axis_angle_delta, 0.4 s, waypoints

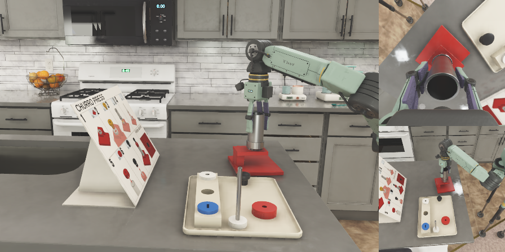R 673 95 146, 0 0 -100, 53 85 0, 61. Base. Camera 643 1209 400, 22 -95 -23, -97 -23 1

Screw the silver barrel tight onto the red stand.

position: 0.0 0.0 0.0; rotation: 0.00 0.00 1.00 50.9
